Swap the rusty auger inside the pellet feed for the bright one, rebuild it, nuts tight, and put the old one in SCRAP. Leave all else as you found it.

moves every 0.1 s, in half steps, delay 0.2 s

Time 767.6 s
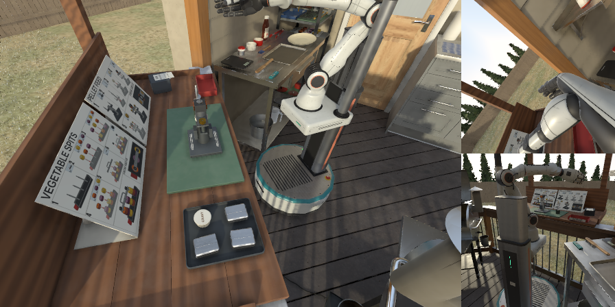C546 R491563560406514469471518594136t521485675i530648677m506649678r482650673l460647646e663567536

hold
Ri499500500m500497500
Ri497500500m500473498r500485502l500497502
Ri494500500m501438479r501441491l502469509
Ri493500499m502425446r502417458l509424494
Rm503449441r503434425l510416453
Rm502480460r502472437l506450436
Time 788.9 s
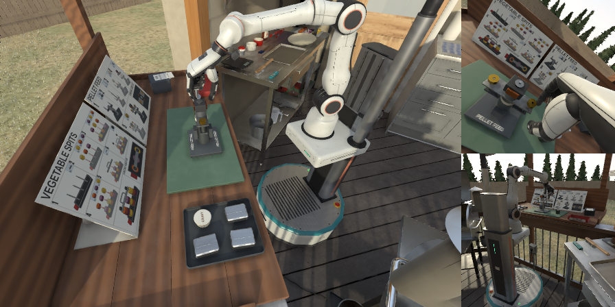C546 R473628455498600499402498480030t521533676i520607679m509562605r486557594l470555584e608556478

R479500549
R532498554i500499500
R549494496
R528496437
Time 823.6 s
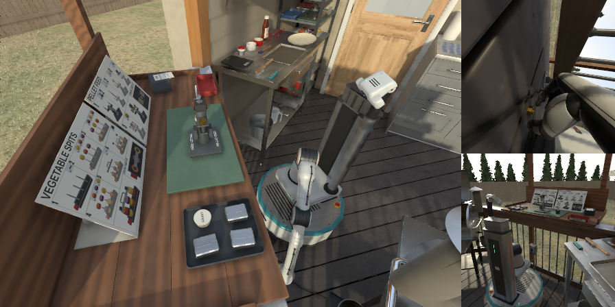C546 R566909409519554582403500523022t521536677i522597678m509562606r486557594l470556584e599778400

hold
R500502500
hold
R500500500t502500499
Rt501507500i500494500
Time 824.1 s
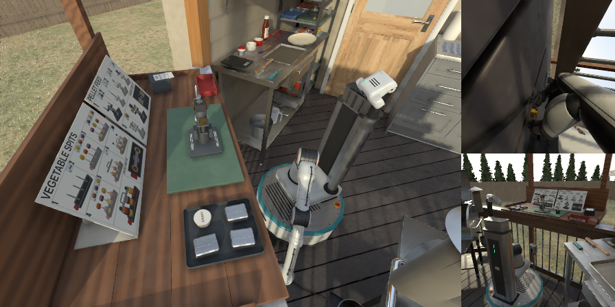C546 R566910410519554582403500523022t520536677i521597678m509562606r486557594l470556584e599781401

Rt501513500i500489500
Ri501487500
Rt501503499i500496499m500500499
Rt501505498i501492497m500500497r500500498l500500498
Rt502509497i502489496m500499495r500500496l501500496
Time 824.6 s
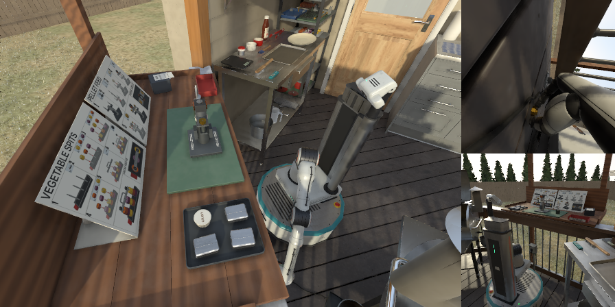C546 R566910409519554582403500523010t520545677i521590679m509562606r486557594l470556584e599781401

Rm500500495r500500496
Rm500500495r500500496l501501496
Rm500500495r499500496l501501496
Rt501509498m500500496r499500496
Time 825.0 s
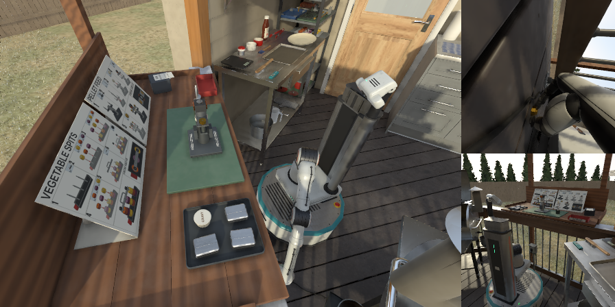C546 R566910410519554582403500523008t521545676i522588678m509562600r486557590l470556580e599781401

Rm500500496r500501496l500501497
R500496500m500500496r500501496l500501497
R500490500m500500496r500501496l500501497
R500484500t501507498i501492498m500501496l500501497
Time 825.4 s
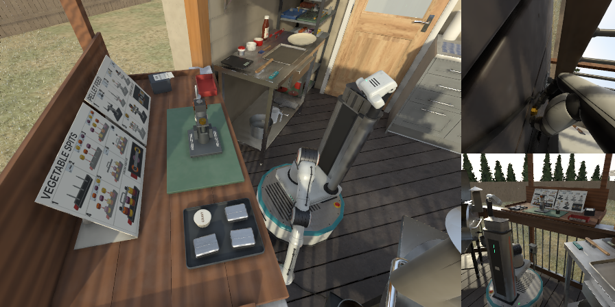C546 R566910410519554582403500523008t521545676i522588678m509562594r486558584l470558575e599780401

R500480500t501504499i500496499r499502498
R500480500t501503499m500501500r499502500l500500501
R500480500i500497499m500500503r500501502l501499502
R500482500t500504499l501499503
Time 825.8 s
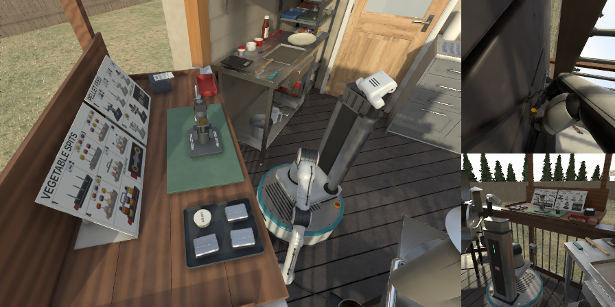C546 R566907410519555581403500523010t521545676i522588678m510563590r486559581l469559573e598775399

R500480500m499500503r500500502
R500484500
hold
hold
